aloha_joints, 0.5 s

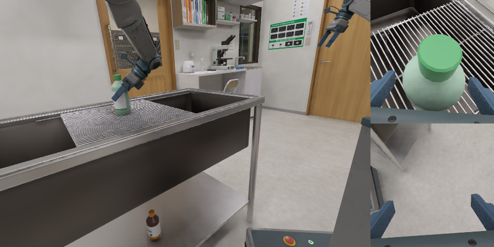R joints 42 11 74 34 -107 106, 720 -252 918, 15 41 -90, 98 -18 8, 110. L joints -27 61 88 13 -75 115, 294 780 746, -10 73 -68, 99 13 0, 105. Torso joints 931. Camera -457 402 867, 94 12 -32, 11 -99 -6
[-0.467, 1.068, 1.536, 0.230, -1.317, 1.999, 0.95, 0.737, 0.187, 1.288, 0.602, -1.862, 1.844, 1.00, 0.931]

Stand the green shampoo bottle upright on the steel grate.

[-0.480, 1.062, 1.631, 0.217, -1.401, 2.031, 0.95, 0.737, 0.187, 1.288, 0.603, -1.862, 1.844, 1.00, 0.931]
